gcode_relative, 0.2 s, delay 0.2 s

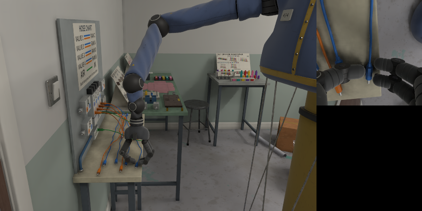R 733 -179 9, 3 17 -99, -93 36 4, 13, tips 0 -18 159, 15 17 160, -15 17 160. Base. Camera 870 772 606, -22 -92 -32, -97 23 1

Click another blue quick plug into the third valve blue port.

G91 G1 X0.0 Y0.0 Z0.0 A0.0 B0.0 C0.0 S1.3
M100 (thumb) 0.0 1.6 -0.1
M100 (index) 0.0 -2.2 0.1
M100 (middle) 0.0 -1.6 0.0
